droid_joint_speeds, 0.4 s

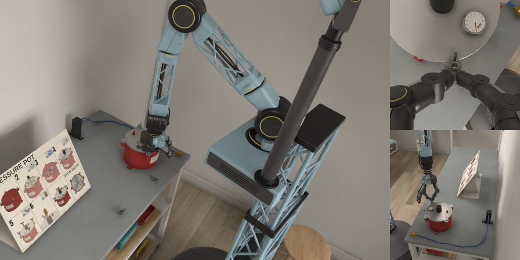R joints -22 51 4 132 74 -28 84, 524 93 160, 24 -33 -91, -71 -70 7, 0, tips 0 -13 175, 30 95 176, 0 9 177, -30 94 176. Torso joints 755. Camera -314 1270 1355, 39 -72 -58, -77 -60 23

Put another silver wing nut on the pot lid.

[0.01, 0.05, 0.01, -0.02, -0.05, -0.01, 0.04, 1.00, 0.000, 0.000, 0.000, 0.000, 0.000, 0.000, 0.000, 0.000, 0.000, 0.000, 0.000, 0.000, 0.000]
